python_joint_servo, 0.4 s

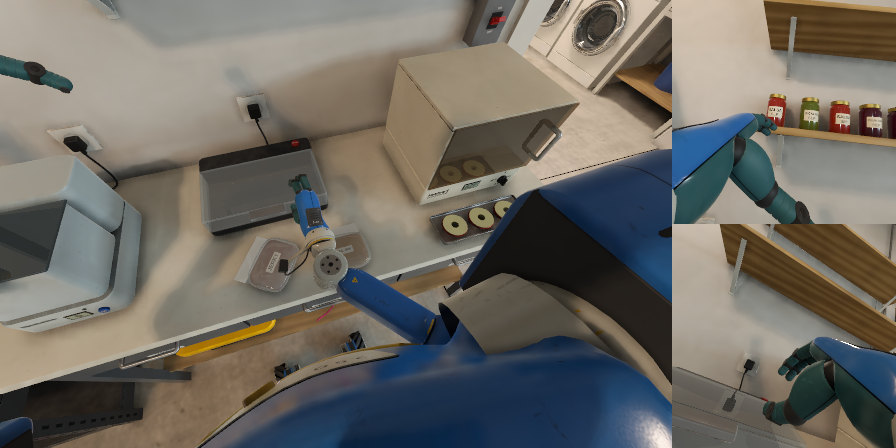R joints -8 13 -37 109 -84 -40 104, 528 -80 160, 84 12 -52, 53 -27 80, 45, tips 15 19 124, 21 77 125, 4 79 125. L joints 28 60 -2 131 37 -46 85, 579 177 548, 58 -72 -40, -77 -32 -55, 96, tips 15 30 112, 21 -124 112, 4 -126 112. Torso joints 813. Camera 116 -24 688, 48 -20 -85, -38 -93 0
right.servo_j([-0.146, 0.222, -0.642, 1.907, -1.472, -0.701, 1.808])
right.gripper.move(0.045)
right.move_thumb(0.015, 0.019, 0.124)
right.move_index(0.021, 0.077, 0.125)
right.move_middle(0.004, 0.079, 0.125)
left.servo_j([0.481, 1.050, -0.042, 2.280, 0.654, -0.809, 1.485])
left.gripper.move(0.096)
left.move_thumb(0.015, 0.030, 0.112)
left.move_index(0.021, -0.124, 0.112)
left.move_middle(0.004, -0.126, 0.112)
torso.move(0.813)

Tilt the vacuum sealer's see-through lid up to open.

right.servo_j([-0.039, 0.166, -0.869, 1.629, -1.607, -0.962, 1.756])
right.gripper.move(0.026)
right.move_thumb(0.016, 0.028, 0.123)
right.move_index(0.021, 0.069, 0.124)
right.move_middle(0.004, 0.075, 0.124)
left.servo_j([0.412, 1.134, -0.085, 2.275, 0.725, -0.628, 1.326])
left.move_thumb(0.015, 0.033, 0.110)
left.move_index(0.021, -0.126, 0.110)
left.move_middle(0.004, -0.127, 0.112)
